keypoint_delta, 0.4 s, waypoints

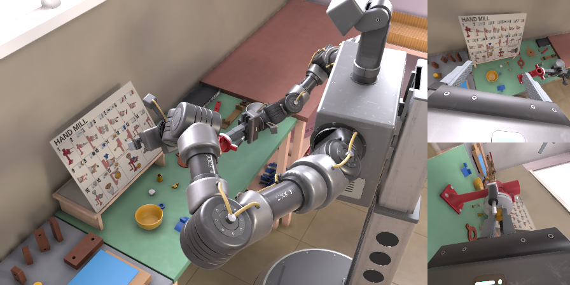R 56 1079 1279, -78 0 -63, 0 -100 0, 16. L -150 791 937, -40 66 64, 85 0 53, 110. Base. Camera 1908, 0 65 76, 100 0 0

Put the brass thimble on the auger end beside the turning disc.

R499500500501513498501488498 L500500500 B500500500
